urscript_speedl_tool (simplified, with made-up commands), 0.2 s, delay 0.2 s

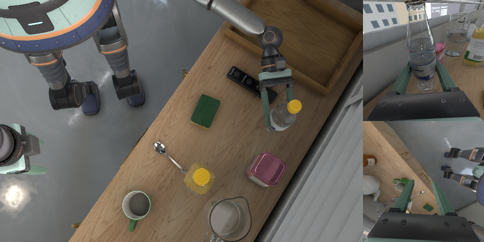R -299 709 81, 0 100 1, -22 -1 98, 50. L 273 912 203, 13 25 -96, -99 1 -13, 56. Camera 1039, 0 98 22, 100 0 0

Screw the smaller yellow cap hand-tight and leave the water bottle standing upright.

right: speedl(in_tool([0.000, 0.000, 0.000, 0.00, 0.00, 0.00]), a=5)
right: rq_move(97)
left: speedl(in_tool([-0.077, -0.018, 0.031, 0.00, 0.00, 0.00]), a=5)
left: rq_move(93)
